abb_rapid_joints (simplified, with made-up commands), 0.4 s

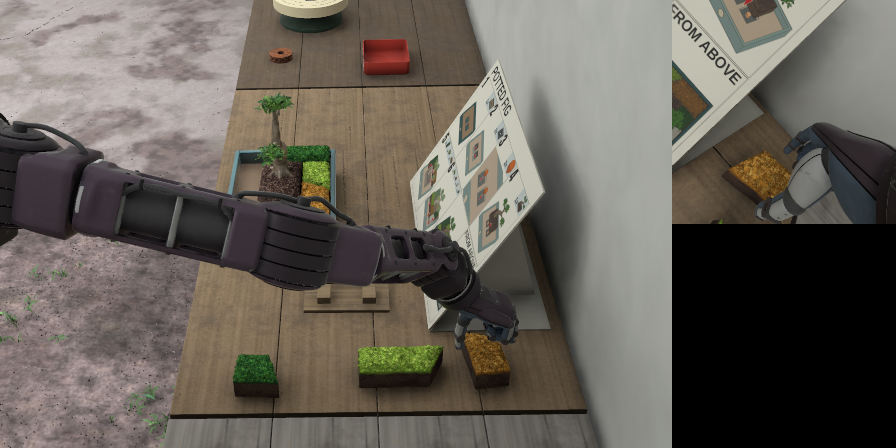R joints 65 66 -100 61 54 -35 73, 498 -549 63, 0 0 -100, 67 -74 0, 44, tips 13 1 105, 13 77 105, 5 37 63, -8 34 55, -18 33 50. Torso joints 720. Base. Camera -373 -905 957, 66 47 -59, 57 -82 -2
MoveAbsJ [65.3,65.6,-99.9,60.8,53.8,-35.5,73.0], v10, fine, tool0;
g_MoveTo 43.8;
Set_thumb [12.8,0.6,104.7];
Set_index [12.6,77.3,105.1];
Set_middle [5.3,36.8,62.9];
Set_ring [-8.3,33.7,55.2];
Set_little [-18.2,32.7,49.9];
Set_torso [719.7];
Set_base [0.0,0.0,0.0];

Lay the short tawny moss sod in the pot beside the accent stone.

MoveAbsJ [62.7,63.2,-99.8,56.6,54.3,-32.7,73.1], v50, fine, tool0;
g_MoveTo 44.0;
Set_thumb [12.8,0.7,104.7];
Set_index [12.7,78.0,105.9];
Set_middle [5.5,36.9,62.6];
Set_ring [-8.3,33.8,55.4];
Set_little [-18.0,32.7,50.1];
